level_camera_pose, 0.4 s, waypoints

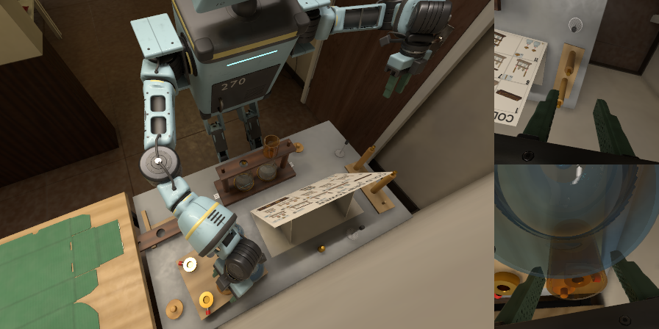R -67 786 40, -29 93 -24, 65 1 -76, 78. L 473 500 580, 7 98 -16, 90 0 43, 42. Base. Camera 1604, 0 86 52, 100 0 0
R483697260471593476565501424078 L618625395507598484590500543042 B500500500

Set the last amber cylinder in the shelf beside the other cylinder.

R483697260471593476565501424045 L618625395507598484590501543042 B500501500
